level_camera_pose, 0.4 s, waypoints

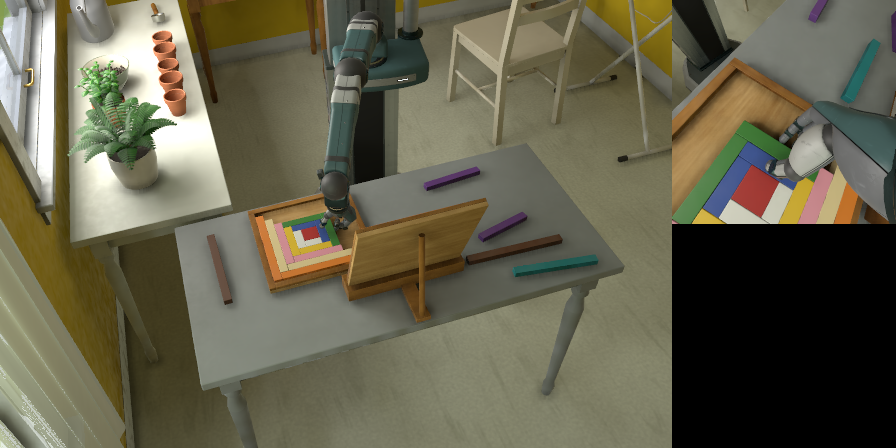R -94 1414 1358, -56 82 12, 81 52 27, 20, tips 15 23 124, 15 71 126, 7 44 74. Base. Camera 2216, -4 72 69, 100 5 0
R476853590444582512581552527020t500500500i500500500m500500500 B500500500

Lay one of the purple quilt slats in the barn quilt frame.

R480845590443581512581552526020 B500500501
